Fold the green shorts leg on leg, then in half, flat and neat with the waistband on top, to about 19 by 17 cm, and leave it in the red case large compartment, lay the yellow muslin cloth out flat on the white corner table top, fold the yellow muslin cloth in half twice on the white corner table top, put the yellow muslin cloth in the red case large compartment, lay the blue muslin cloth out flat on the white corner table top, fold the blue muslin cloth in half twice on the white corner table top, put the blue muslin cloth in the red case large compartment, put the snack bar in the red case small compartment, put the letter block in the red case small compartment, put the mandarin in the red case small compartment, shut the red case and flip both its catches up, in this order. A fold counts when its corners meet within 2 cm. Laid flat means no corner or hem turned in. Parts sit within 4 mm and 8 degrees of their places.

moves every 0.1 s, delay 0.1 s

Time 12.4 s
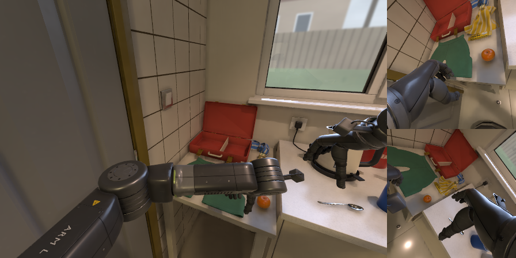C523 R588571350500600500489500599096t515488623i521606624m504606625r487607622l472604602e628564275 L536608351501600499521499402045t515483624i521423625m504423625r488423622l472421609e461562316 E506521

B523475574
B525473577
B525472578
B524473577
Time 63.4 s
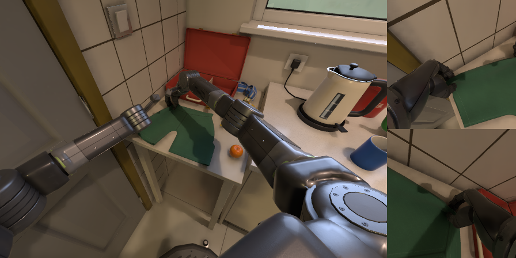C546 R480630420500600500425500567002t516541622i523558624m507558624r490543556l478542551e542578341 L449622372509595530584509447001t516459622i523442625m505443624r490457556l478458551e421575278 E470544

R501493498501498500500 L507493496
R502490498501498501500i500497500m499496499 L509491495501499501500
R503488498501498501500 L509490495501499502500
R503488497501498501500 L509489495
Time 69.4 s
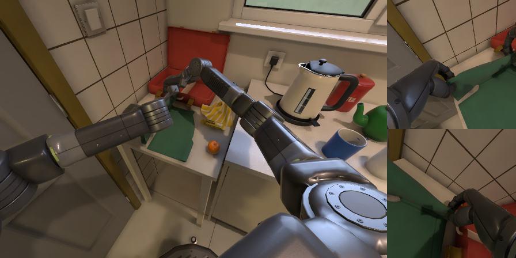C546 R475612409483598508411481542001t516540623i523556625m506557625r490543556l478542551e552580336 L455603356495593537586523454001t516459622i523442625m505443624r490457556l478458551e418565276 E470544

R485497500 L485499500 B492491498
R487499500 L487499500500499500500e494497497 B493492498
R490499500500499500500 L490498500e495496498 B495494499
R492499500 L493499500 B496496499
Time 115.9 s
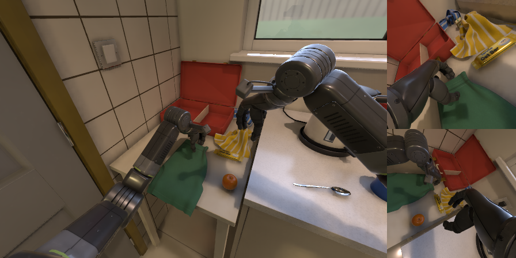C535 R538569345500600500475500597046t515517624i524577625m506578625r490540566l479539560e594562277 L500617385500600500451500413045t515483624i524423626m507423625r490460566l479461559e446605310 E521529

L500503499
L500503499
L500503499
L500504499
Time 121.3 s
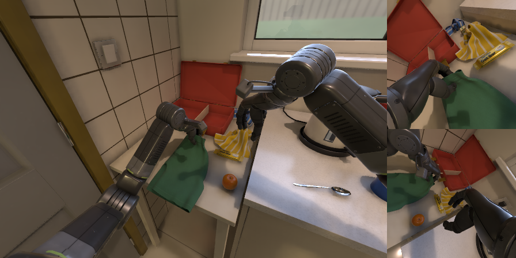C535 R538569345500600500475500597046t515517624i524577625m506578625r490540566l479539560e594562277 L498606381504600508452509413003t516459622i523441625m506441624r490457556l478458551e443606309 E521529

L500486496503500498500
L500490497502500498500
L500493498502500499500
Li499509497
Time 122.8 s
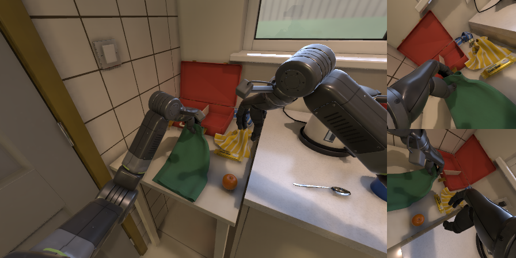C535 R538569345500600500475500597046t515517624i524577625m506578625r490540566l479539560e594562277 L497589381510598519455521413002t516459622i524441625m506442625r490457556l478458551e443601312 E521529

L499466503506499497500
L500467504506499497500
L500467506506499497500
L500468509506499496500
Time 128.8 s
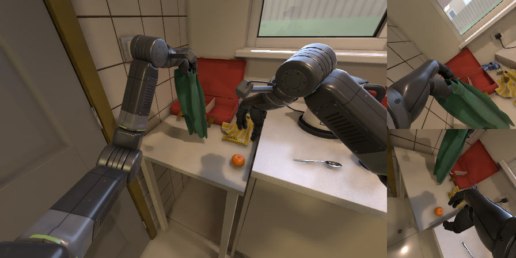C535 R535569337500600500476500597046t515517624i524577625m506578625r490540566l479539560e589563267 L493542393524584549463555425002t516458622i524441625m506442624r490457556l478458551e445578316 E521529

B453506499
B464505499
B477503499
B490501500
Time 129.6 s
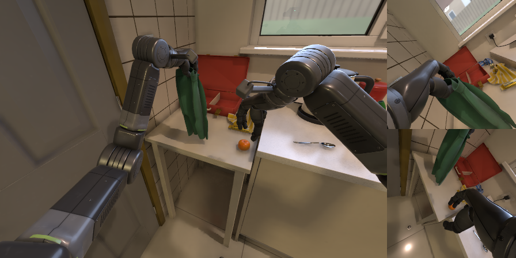C535 R537570347500600500477500597046t515517624i524577625m506578625r490540566l479539560e590563276 L496543404524584548462554425002t516458622i524441625m506442624r490457556l478458551e447578326 E521529

hold
hold
hold
hold
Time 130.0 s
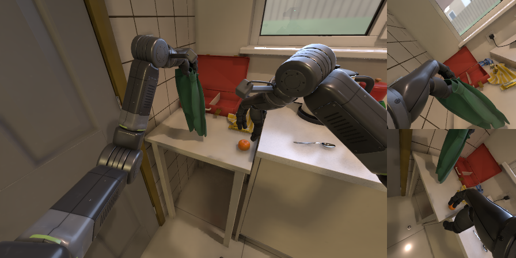C535 R536569346500600500477500597046t515517624i524577625m506578625r490540566l479539560e590563275 L496542403524584549462554425002t516458622i524441625m506442624r490457556l478458551e446578325 E521529

hold
R500498498
hold
hold
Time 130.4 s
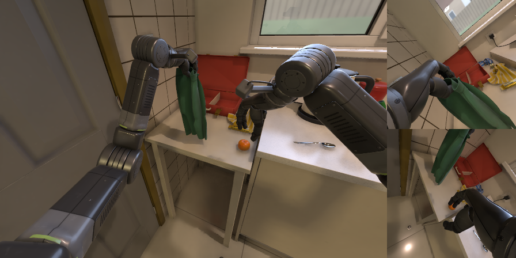C535 R536569345500600500477500597046t515517624i524577625m506578625r490540566l479539560e590562275 L496542402524584549462554425002t516458622i524441625m506442624r490457556l478458551e446578325 E521529

hold
hold
hold
hold
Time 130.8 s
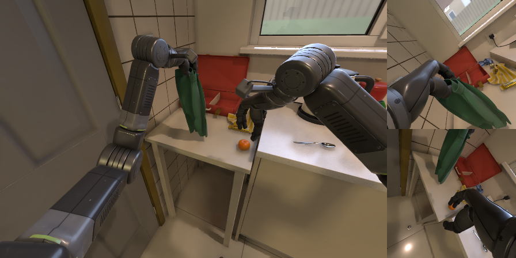C535 R536569346500600500477500597046t515517624i524577625m506578625r490540566l479539560e590562275 L496542402524584549462554425002t516458622i524441625m506442624r490457556l478458551e446578325 E521529

hold
hold
hold
hold
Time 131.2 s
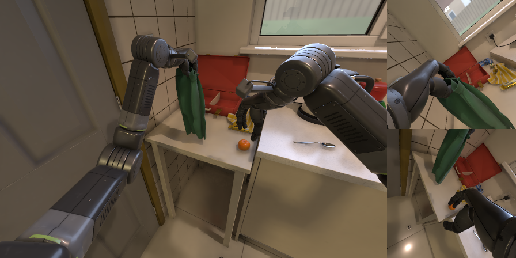C535 R536569345500600500477500597046t515517624i524577625m506578625r490540566l479539560e590562275 L496542402524584549462554425002t516458622i524441625m506442624r490457556l478458551e446578325 E521529

hold
hold
hold
hold
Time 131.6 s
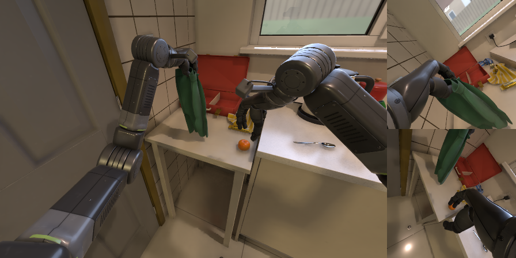C535 R536569345500600500477500597046t515517624i524577625m506578625r490540566l479539560e590562275 L496542402524584549462554425002t516458622i524441625m506442624r490457556l478458551e446578325 E521529

hold
hold
hold
hold
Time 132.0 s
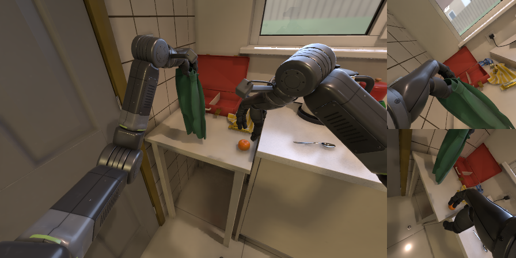C535 R536569345500600500477500597046t515517624i524577625m506578625r490540566l479539560e590562275 L496542402524584549462554425002t516458622i524441625m506442624r490457556l478458551e446578325 E521529

hold
hold
hold
hold
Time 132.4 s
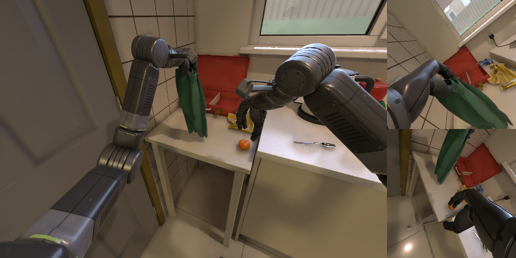C535 R536569345500600500477500597046t515517624i524577625m506578625r490540566l479539560e590562275 L496542402524584549462554425002t516458622i524441625m506442624r490457556l478458551e446578325 E521529

hold
hold
hold
hold
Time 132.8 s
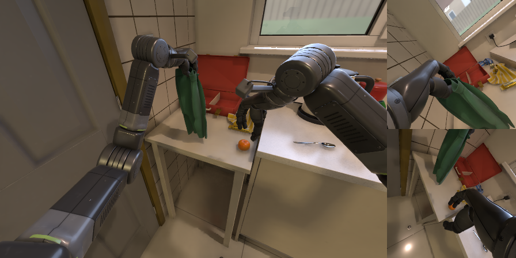C535 R536569345500600500477500597046t515517624i524577625m506578625r490540566l479539560e590562275 L496542402524584549462554425002t516458622i524441625m506442624r490457556l478458551e446578325 E521529

hold
hold
hold
hold
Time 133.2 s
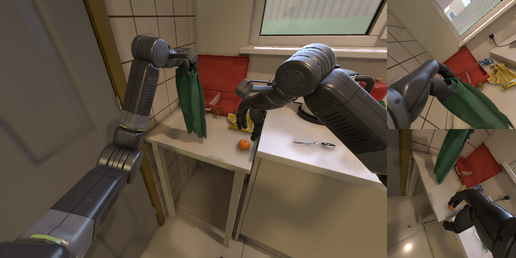C535 R536569345500600500477500597046t515517624i524577625m506578625r490540566l479539560e590562275 L496542402524584549462554425002t516458622i524441625m506442624r490457556l478458551e446578325 E521529

hold
hold
hold
hold
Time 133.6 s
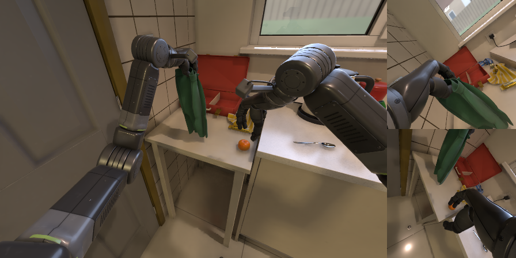C535 R536569345500600500477500597046t515517624i524577625m506578625r490540566l479539560e590562275 L496542402524584549462554425002t516458622i524441625m506442624r490457556l478458551e446578325 E521529

hold
hold
hold
hold
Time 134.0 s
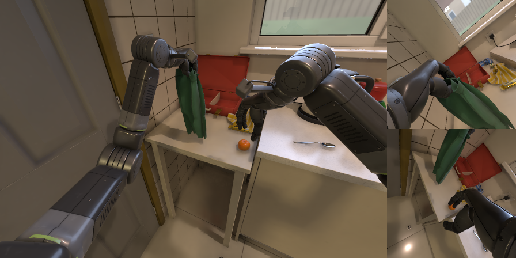C535 R536569345500600500477500597046t515517624i524577625m506578625r490540566l479539560e590562275 L496542402524584549462554425002t516458622i524441625m506442624r490457556l478458551e446578325 E521529

hold
hold
hold
hold
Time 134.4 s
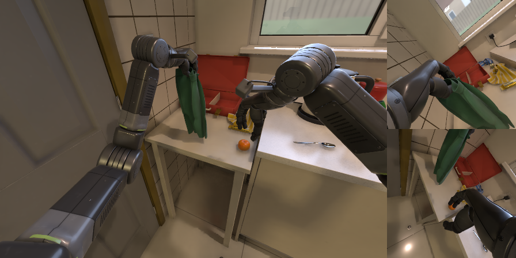C535 R536569345500600500477500597046t515517624i524577625m506578625r490540566l479539560e590562275 L496542402524584549462554425002t516458622i524441625m506442624r490457556l478458551e446578325 E521529

hold
hold
L495498494
L490498490
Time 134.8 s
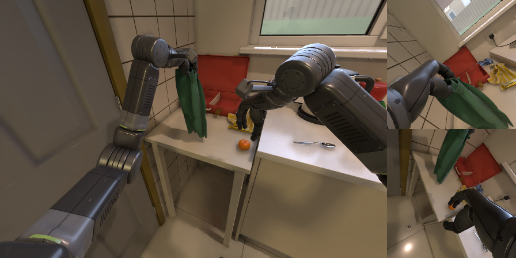C535 R536569346500600500477500597046t515517624i524577625m506578625r490540566l479539560e590562275 L495542401524584549462555425002t516458622i524441625m506442624r490457556l478458551e446578325 E521529

L484498486499500500500
L480498483
L476499481499500501500
L476500480499500501500
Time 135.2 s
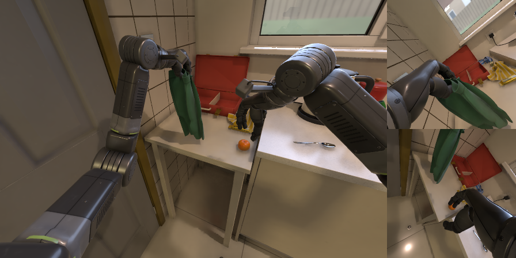C535 R536569345500600500477500597046t515517624i524577625m506578625r490540566l479539560e590562275 L487542396524584548462554425002t516458622i524441625m506442624r490457556l478458551e440581324 E521529

L476500481
L477500482498500501500
L477500485
L478500486
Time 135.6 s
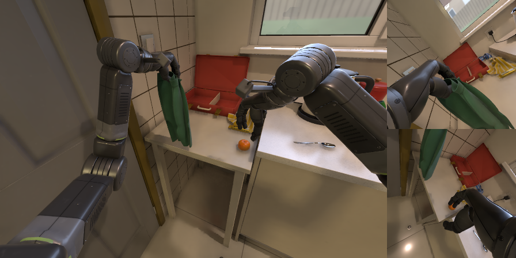C535 R537572345500600500476500597046t515517624i524577625m506578625r490540566l479539560e592565275 L478546388522585547463552423002t516459622i524441625m506442624r490457556l478458551e435586321 E521529

L480501489499500500500
L481502491498500501500
L483501494
L483502497498500501500
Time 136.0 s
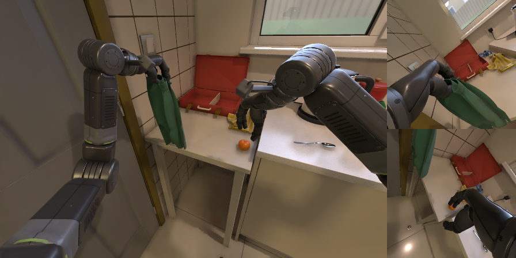C535 R537572345500600500476500597046t515517624i524577625m506578625r490540566l479539560e592565275 L470547385522586545462550422002t516459622i524441625m506442624r490457556l478458551e429588320 E521529

L484505500497500501500
L484507502496500502500
L483511502496500502500
L483515502496500503500
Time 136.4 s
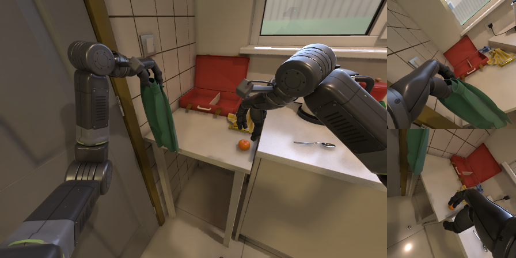C535 R537572345500600500476500597046t515517624i524577625m506578625r490540566l479539560e592565275 L463551386520589541461546420002t516459622i524441625m506442624r490457556l478458551e425588318 E521529

L484519502496500502500
L484522503496500502500
L485524503495500502500
L486525502495500503500
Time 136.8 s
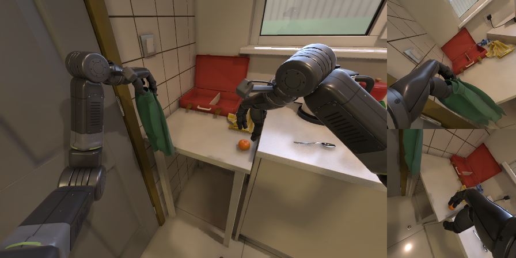C535 R537572345500600500476500597046t515517624i524577625m506578625r490540566l479539560e592565275 L456560387518592535460540417002t516459622i524441625m506442624r490457556l478458551e421592315 E521529

L488526501496500503500
L491527501496500502500
L494526501496500502500
L496524501496500502500
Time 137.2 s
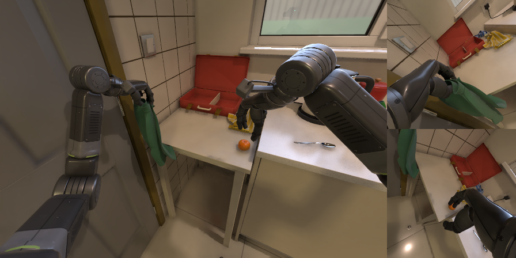C535 R537572345500600500476500597046t515517624i524577625m506578625r490540566l479539560e592565275 L452571388515594530459533415002t516459622i524441625m506442624r490457556l478458551e418596312 E521529

L498523500496500502500
L499522499496500502500
L500522499496500502500
L500523500497500502500
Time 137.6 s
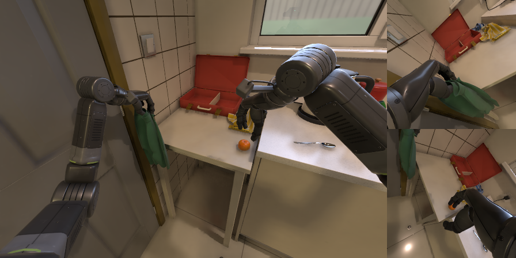C535 R538572345500600500476500597046t515517624i524577625m506578625r490540566l479539560e592565275 L451582388512596524458527413002t516459622i524441625m506443624r490457556l478458551e417600309 E521529

L500523500497500502500
L500524500497500502500
L501524501496500502500
L501524501496500502500
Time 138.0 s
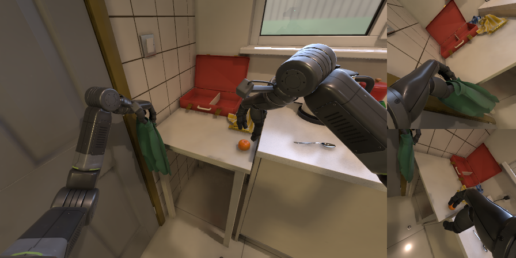C535 R538572345500600500476500597046t515517624i524577625m506578625r490540566l479539560e592565275 L451592389510598520457522412002t516459622i524441625m506443624r490457556l478458551e417604307 E521529

L501524500496500502500e504509495
L501525500497500502500
L501525501497500502500
L500525501497500502500
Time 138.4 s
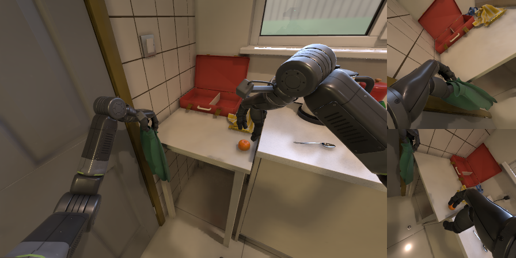C535 R538572345500600500476500597046t515517624i524577625m506578625r490540566l479539560e592565275 L451603390507599515457516411002t516459622i524442625m506443624r490457556l478458551e418607305 E521529

L501524501497500502500
L501522501497500502500
L501517501498500501500
L501512500498500501500
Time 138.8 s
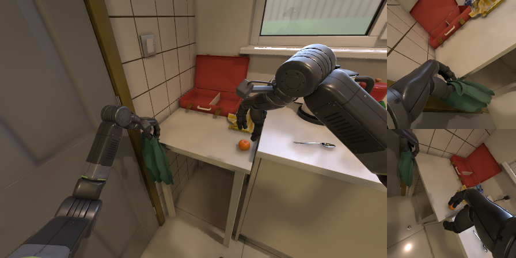C535 R538572345500600500476500597046t515517624i524577625m506578625r490540566l479539560e592565275 L451613391505599510456511411002t516459622i523442625m506443624r490457556l478458551e418610303 E521529

L501506499
hold
hold
hold
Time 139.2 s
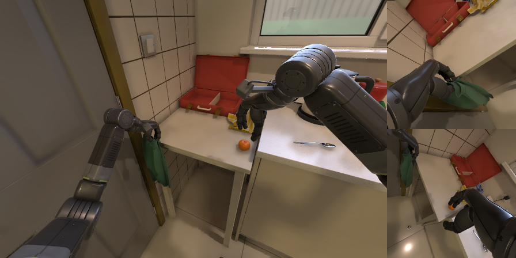C535 R538572345500600500476500597046t515517624i524577625m506578625r490540566l479539560e592565275 L451615391504599509456510411002t516459622i523442625m506443624r490457556l478458551e418610303 E521529

hold
hold
hold
hold
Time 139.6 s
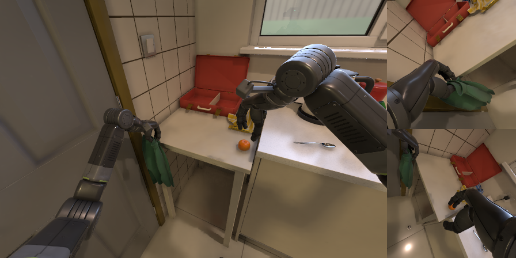C535 R538572345500600500476500597046t515517624i524577625m506578625r490540566l479539560e592565275 L451615391504599509456510411002t516459622i523442625m506443624r490457556l478458551e418610303 E521529

hold
hold
hold
L501498499
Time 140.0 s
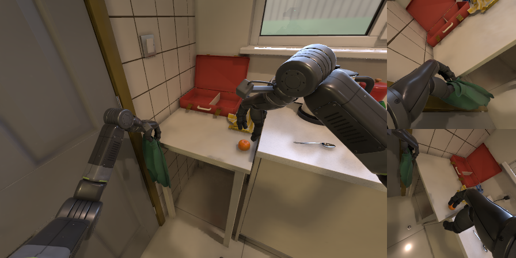C535 R538572345500600500476500597046t515517624i524577625m506578625r490540566l479539560e592565275 L451615391504599509456510411002t516459622i523442625m506443624r490457556l478458551e418610303 E521529

L502498501
L503498503
L504499506
L505499508
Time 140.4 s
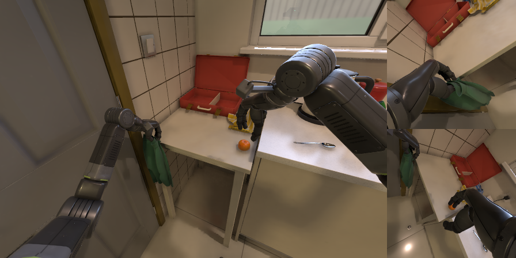C535 R538572345500600500476500597046t515517624i524577625m506578625r490540566l479539560e592565275 L452615392504599509456510411002t516459622i523442625m506443624r490457556l478458551e419610304 E521529

L505498509
L506498509
L506498510
L506498510
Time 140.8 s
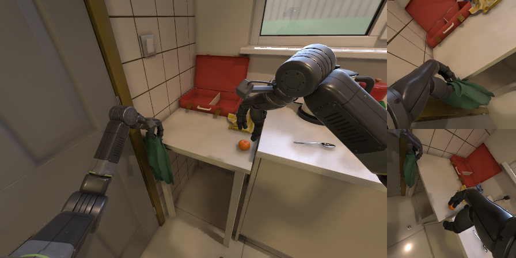C535 R537572345500600500476500597046t515517624i524577625m506578625r490540566l479539560e592565275 L454615397504599509456510411002t516459622i523442625m506443624r490457556l478458551e422607306 E521529

L506499510
L506499510501499500500
L506499510
L506498510
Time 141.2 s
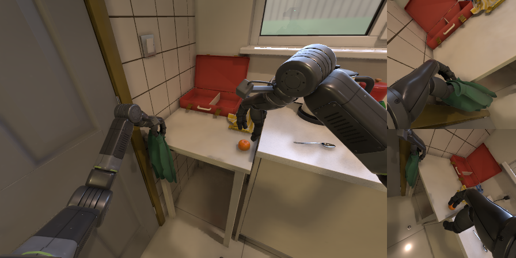C535 R537572345500600500476500597046t515517624i524577625m506578625r490540566l479539560e592565275 L456615402504599510457510410002t516459622i523442625m506443624r490457556l478458551e425605309 E521529

L507498510
L507498511
L506499510
L506498510
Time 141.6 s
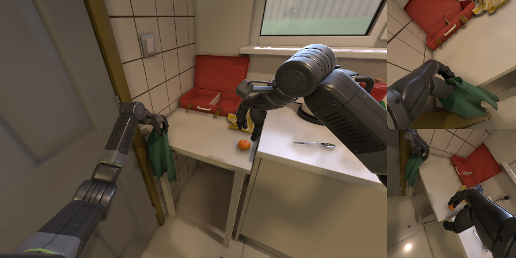C535 R538572345500600500476500597046t515517624i524577625m506578625r490540566l479539560e592565275 L458615406504599509457510410002t516459622i523442625m506443624r490457556l478458551e428603312 E521529

L506498510
L506498511
L506498510
L506498510
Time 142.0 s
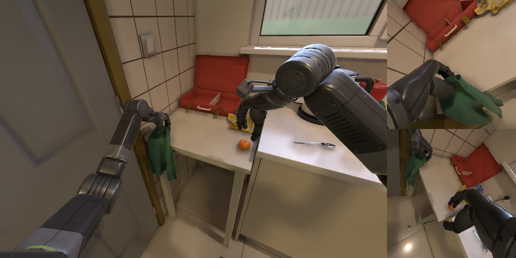C535 R538572345500600500476500597046t515517624i524577625m506578625r490540566l479539560e592565275 L460615411504599510457510410002t516459622i523442625m506443624r490457556l478458551e432599315 E521529

L506499510
L506499510
L506498510
L505498509
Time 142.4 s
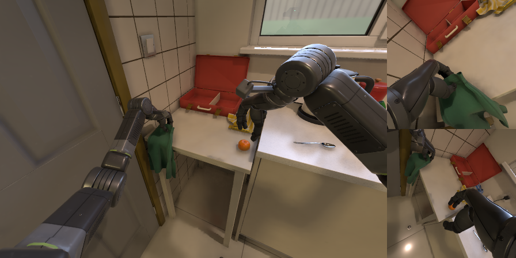C535 R537572345500600500476500597046t515517624i524577625m506578625r490540566l479539560e592565275 L463616415504599509457510410002t516459622i523442625m506443624r490457556l478458551e435595318 E521529

L504498507
L504499504
L503498502
hold
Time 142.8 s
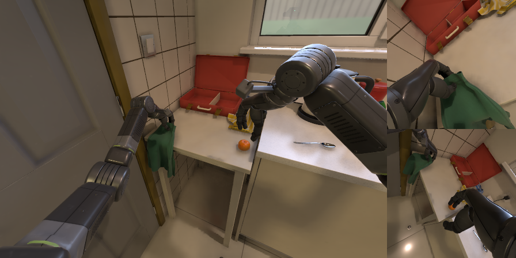C535 R537572345500600500476500597046t515517624i524577625m506578625r490540566l479539560e592565275 L464616418504599510457510410002t516459622i523442625m506443624r490457556l478458551e437593319 E521529

hold
hold
hold
hold
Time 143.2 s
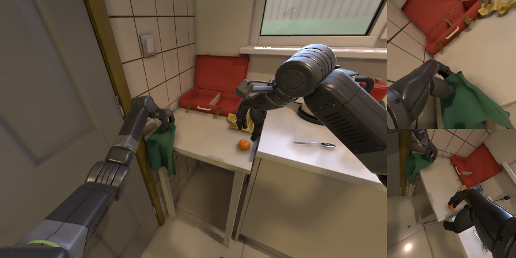C535 R537572345500600500476500597046t515517624i524577625m506578625r490540566l479539560e592565275 L464616418504599510457511410002t516459622i523442625m506443624r490457556l478458551e437593319 E521529

hold
hold
hold
hold
